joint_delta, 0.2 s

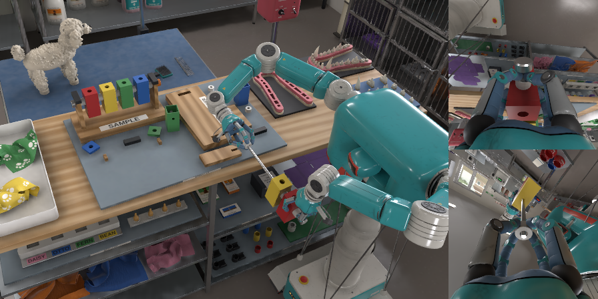R joints 77 82 -87 91 5 69 -5, 454 -252 178, -9 98 -18, -98 -6 17, 20, tips 0 -15 123, 16 0 123, 0 19 123, -18 0 122. L joints 112 48 -93 105 -65 61 124, 426 56 132, 3 -25 -97, 64 75 -18, 36, tips 0 10 121, 10 0 123, 0 -40 122, -40 0 122. Torso joints 388. Base. Camera 1106 728 1256, -36 -63 -69, -89 45 6

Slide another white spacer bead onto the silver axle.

R499497501507500490499485t500512494i482501490m502481490r516501492 L499504502503500496500485t502478485i462508464m509542478r542504477 B500500500
